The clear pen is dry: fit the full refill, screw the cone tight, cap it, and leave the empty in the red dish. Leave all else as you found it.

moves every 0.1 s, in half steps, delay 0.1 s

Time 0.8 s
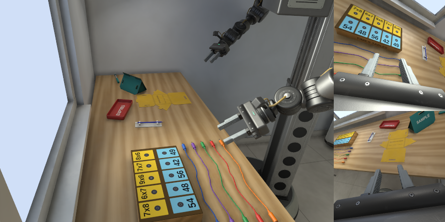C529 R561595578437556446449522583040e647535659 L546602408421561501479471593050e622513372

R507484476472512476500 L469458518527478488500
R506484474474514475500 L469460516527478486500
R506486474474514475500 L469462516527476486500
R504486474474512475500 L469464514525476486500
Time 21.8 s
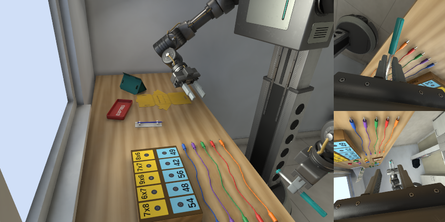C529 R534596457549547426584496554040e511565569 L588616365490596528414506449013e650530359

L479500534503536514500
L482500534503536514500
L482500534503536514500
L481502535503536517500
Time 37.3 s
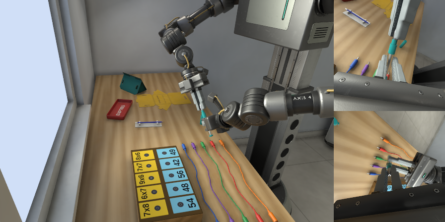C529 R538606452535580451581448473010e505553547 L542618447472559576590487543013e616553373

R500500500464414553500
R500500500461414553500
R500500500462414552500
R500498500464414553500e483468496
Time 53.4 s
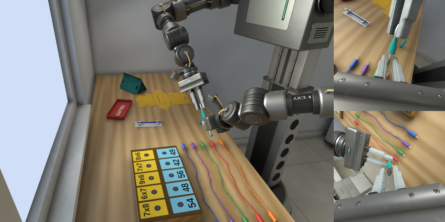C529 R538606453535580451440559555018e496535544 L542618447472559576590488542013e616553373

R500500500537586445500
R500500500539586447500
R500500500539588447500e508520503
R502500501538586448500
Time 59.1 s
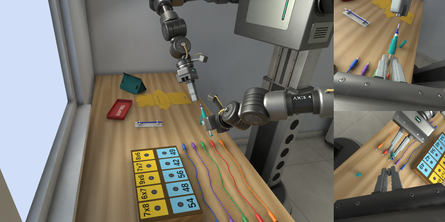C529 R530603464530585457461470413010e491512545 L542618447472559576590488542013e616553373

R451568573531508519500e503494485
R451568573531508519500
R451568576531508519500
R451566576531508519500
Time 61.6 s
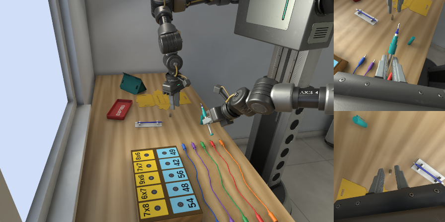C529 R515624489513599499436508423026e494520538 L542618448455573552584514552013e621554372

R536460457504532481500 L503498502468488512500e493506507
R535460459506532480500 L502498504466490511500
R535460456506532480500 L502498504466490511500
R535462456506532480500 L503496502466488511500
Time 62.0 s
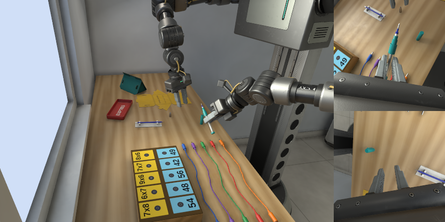C529 R522615480527596498422521441026e495519534 L543617449445578530578534553013e618556375

R536460457509532480500 L504496501466488511500
R535460459510530478500 L506496502466490508500
R536460457509530480500 L506496502467490506500
R535464459511528481500 L502494501469490506500
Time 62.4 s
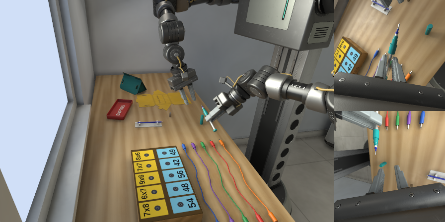C529 R530607470541591497415537463026e497519529 L544616449439579506571552548013e613561381

R535482463510522485500 L502498501477492506500e483528532
R534502472508516488500 L503498499485494504500
R530516481504508493500 Le503516514
R521522490
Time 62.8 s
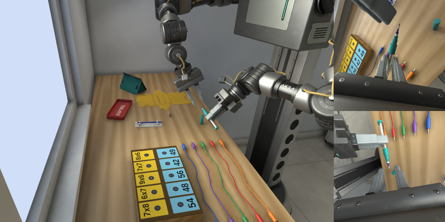C529 R537606464548587497415546476026e500522524 L545616449436577494567559544013e611566386

R509516497
L499502502
hold
R500500500
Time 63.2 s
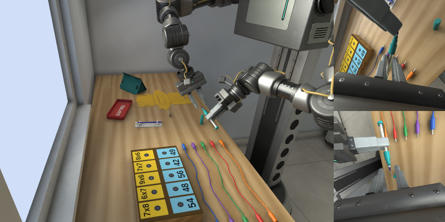C529 R538608463548587497415546476026e501523523 L545616449437577494567559544013e611566386

R500502500500500500496
R505510503
R507518507497500501500
R507518507497500501496
R504512505
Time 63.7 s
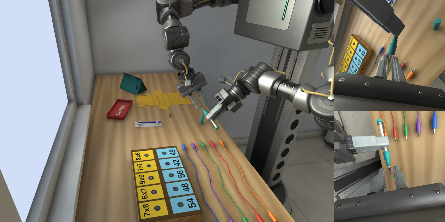C529 R539610464548588496415546475019e501526524 L545616449437577494567559544013e611566386

hold
hold
R500500500500500500496
hold
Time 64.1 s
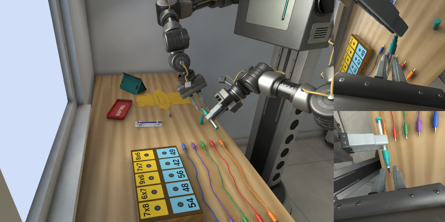C529 R540611465548587496415546475015e501526524 L545616449436577494567559544013e611566386

R502500501500500500496
hold
R500500500500500500497
hold
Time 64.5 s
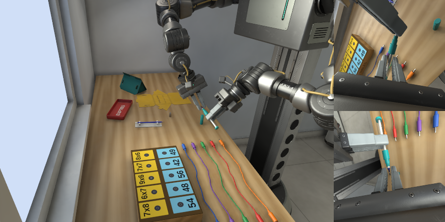C529 R540611465548587496415546475005e501526524 L545616449436577494567559544013e611566386

R500500500500500500497
hold
hold
hold
R497496508
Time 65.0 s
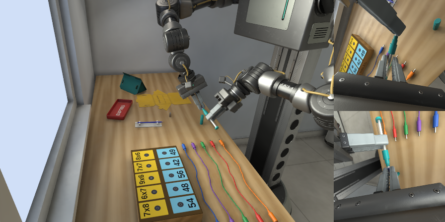C529 R540612465548587496415546475004e501526524 L545616449437577494567559544013e610566386

R492494519500500500506
R485490536
R479488549
R477486555
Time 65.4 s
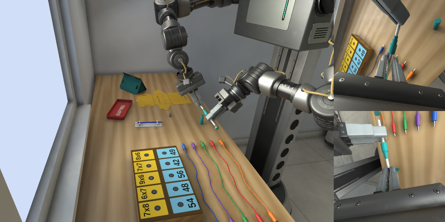C529 R537610472548588496415546475005e497525531 L545616449436577494567559544013e610566386

R476486556
R475484558
R475484558
R478486557
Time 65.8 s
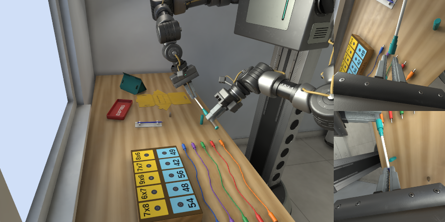C529 R532606484548588496415546475005e493522544 L545616449436577494567559544013e610566386

R474488560
R460494555499504504500
R445502549499508509500
R423516542497514515500
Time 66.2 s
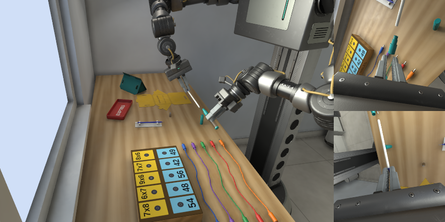C529 R523605496545589494413543478005e490520557 L545616449436577494567559544013e610566386

R404526538495520518500
R395532537494522520500
R393532536493522522500
R392532535493522522500e504500554
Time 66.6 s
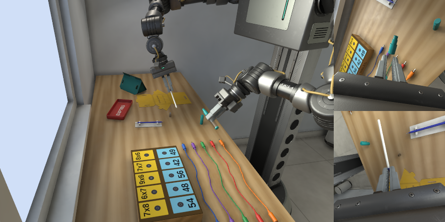C529 R502611504531594484405530490005e490520569 L545616449436577494567559544013e610566386

R390530537493524522500e505502549
R392530538491524520500e506508548
R393532536488524521500e508514544
R393532536488522521500 Le503502502
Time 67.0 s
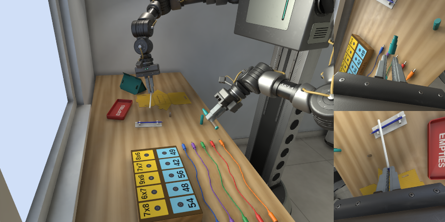C529 R478618511513596474401515505005e491521579 L545616449437577494567559544013e610565385

R393528536489522519500
R397528534488522518500
R404524531488520518500
R430520525491516513500
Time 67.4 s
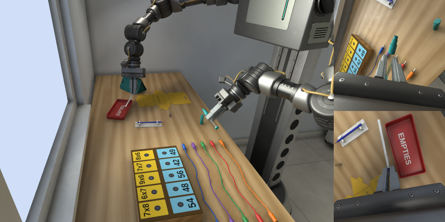C529 R456624519496594465402503520005e493526584 L545616449437577494567559544013e611566386

R454512515494510508500
R481506504497506505500
R494500498
hold
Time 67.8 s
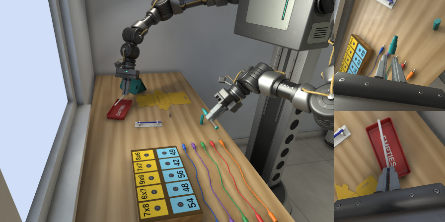C529 R450626521490592463403499525005e494528585 L545616449437577494567559544013e611566386

hold
R501512498
R499524497
R498540496
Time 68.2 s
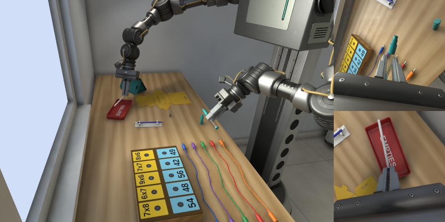C529 R450628521490592463403500525005e494529583 L545616449436577494567559544013e611566386

R496550495
R498548496
R498534499500500500500
R500522500
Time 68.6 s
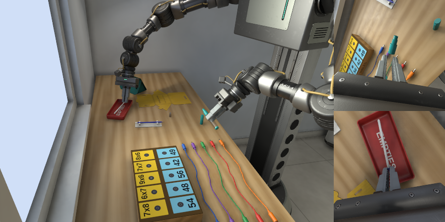C529 R449638520490592463403500525005e495536578 L545616449437577494567559544013e610566386

R500512500500500500515
hold
hold
R500500500
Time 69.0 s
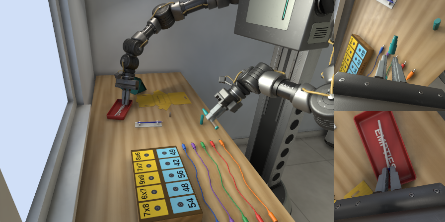C529 R449640520490592463403500525020e495537577 L545616449436577494567559544013e610566385

hold
hold
hold
hold
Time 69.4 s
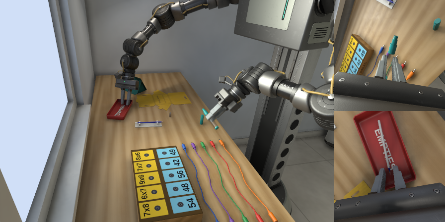C529 R449640520490592463403500525020e495537577 L545616449436577494567559544013e610566385

hold
R500484500
R500466500500500500510
R503450495500504500500
R512444486501510498500
R524460472502522497500
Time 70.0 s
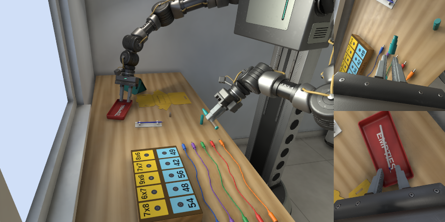C529 R449632520490592463404500527030e494531581 L545616449437577494567559544013e610566385

R534482460504530498500
R540494455504534498500
R541496453504536498500
R543498454503538499500
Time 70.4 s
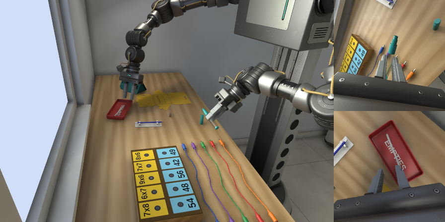C529 R457628511483593468412501548030e494532580 L545616449436577494567559544013e610566385

R544498453503538499500
R541496453503538499500
R541496450502538501500
R543498452501538503500
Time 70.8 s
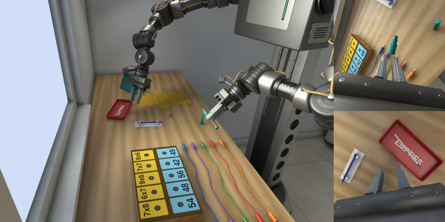C529 R466627501476594476429500571030e494535571 L545616449436577494567559544013e610566386

R541496453501536503500
R540496455499536502500
R541496453498538503500e509514434
R543496454498538506500 Le503504502
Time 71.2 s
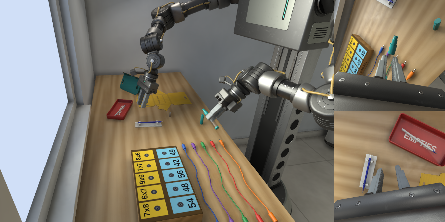C529 R475626491468593483451499587030e496539559 L545616449437577494567559544013e610565385

R541496453498538506500
R541498458497536505500
R538494458497532505500
R527496470498524503500
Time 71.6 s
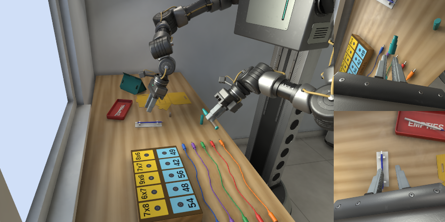C529 R484625482461592491477500597030e500543544 L545616449436577494567559544013e611566386

R518498481498516503500e510496461
R507500493499508502500
hold
hold
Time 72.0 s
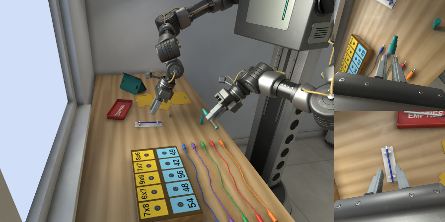C529 R487625478458591494487500599030e501543538 L545616449436577494567559544013e610565385

R500500500
R500502500500500500496
R500510500
R498524499500502500500
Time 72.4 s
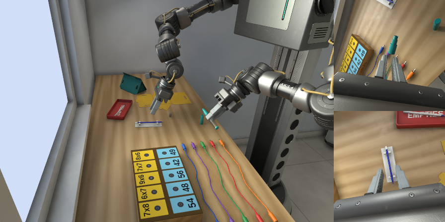C529 R487625478458591494487500599029e501543538 L545616449436577494567559544013e610565385

R497540498500502500496
R497552498500502500500
R497546498500502500496
R498534499
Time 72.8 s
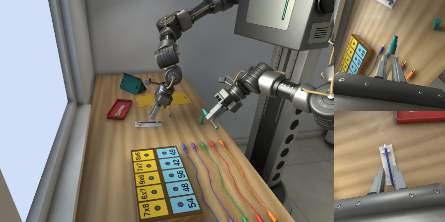C529 R486635477458591495488500599017e504548537 L545616449437577494567559544013e610565385

R500522500
R500514500
hold
hold
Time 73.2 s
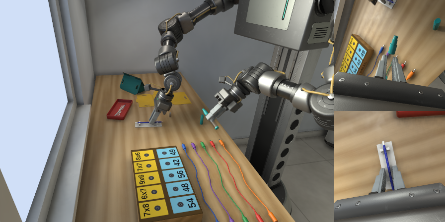C529 R486639477458591495489500599018e505549537 L545616449436577494567559544013e610565385

R502500501500500500496
hold
hold
R500498500500500500497
hold
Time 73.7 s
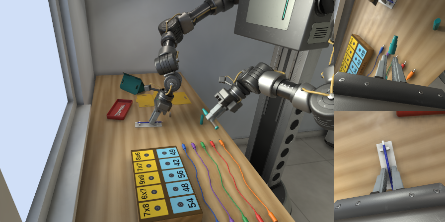C529 R486639477458591495489500599010e505549537 L545616449436577494567559544013e610565385

R500500500500500500497
hold
R500500500500500500497
hold
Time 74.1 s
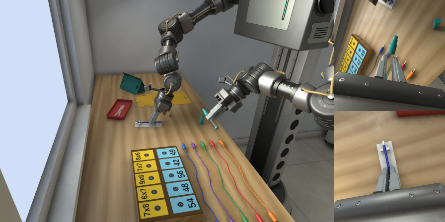C529 R486639477458591495489500599005e505549537 L545616449436577494567559544013e610565385

hold
R500500500500500500506
hold
hold
hold
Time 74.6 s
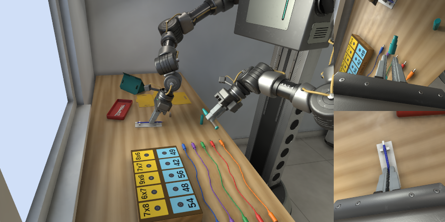C529 R486639477458591495489500599005e505549537 L545616449436577494567559544013e610565385

hold
R500488500
R500474500
R503458499501498498500
R506450502504492498500
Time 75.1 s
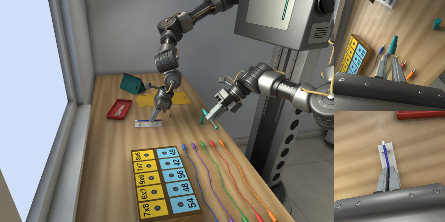C529 R486634477459591495488500599005e504547537 L545616449436577494567559544013e610565385

R515456503507484493500
R525472505511476488500
R528480505511470483500e485462494
R531484504511468483500e480446491
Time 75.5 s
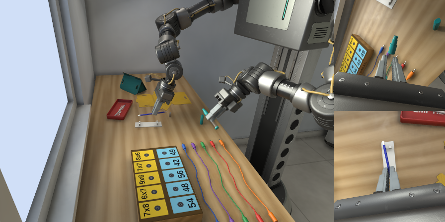C529 R491627478467594495472495596005e501541538 L545616449436577494567559544013e610565385

R530484506510466482500e483452493
R532486507510466482500e487468501 Le507510504
R532486507508466481500
R533484505507466483500e491472503
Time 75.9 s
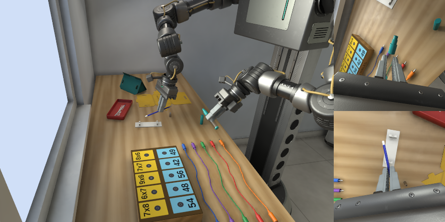C529 R498623479480598495448494585005e498533537 L545616449437577494567559544013e611566386

R533484505506466485500e490464500 Le500498500
R531484504504466483500e491470503
R532486507502466482500 Le507508504
R532484507502466482500
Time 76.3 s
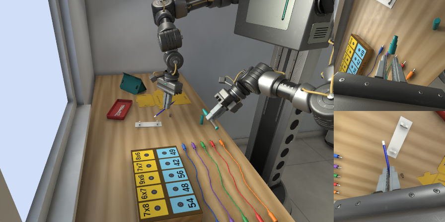C529 R504620480494600494427500569005e496527538 L545615449436577494567559544013e610565385

R532484507502466482500
R531482504500466483500
R533484505497466483500
R532484507497466483500
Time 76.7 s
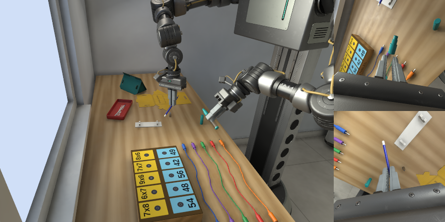C529 R511617482508600494413510548005e494525540 L545616449437577494567559544013e610566386

R532482507497466483500
R531482504495466482500
R531484504494466484500
R532484507494466484500
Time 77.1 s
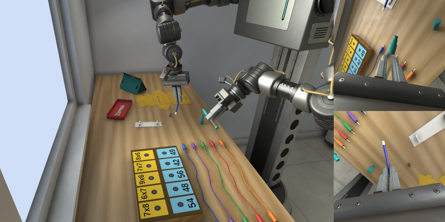C529 R518613483522598495405522523005e493523542 L545616449437577494567559544013e610566386

R532482507492466483500
R532482507491468482500
R533482505488468482500
R531482504488468482500
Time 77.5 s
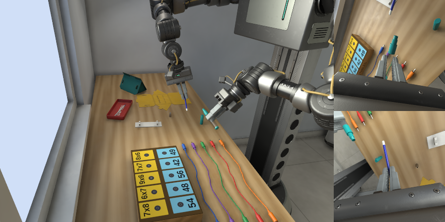C529 R525609484535594495406535498005e493522544 L545616449436577494567559544013e610566386

R531484504488470485500
R529486500488472485500
R525492488491480489500
R523500477495490494500
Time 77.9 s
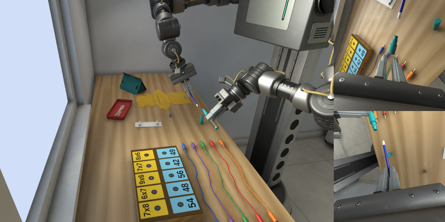C529 R531606484545589495413543476005e493522544 L545616449436577494567559544013e610566386

R517504475
R511504481
R504502491500500500500
hold
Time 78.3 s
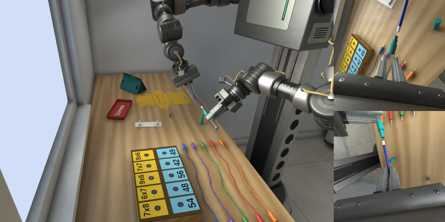C529 R534607480546588495414544475005e494524540 L545616449436577494567559544013e610566386

hold
hold
hold
R499500497
R501500496
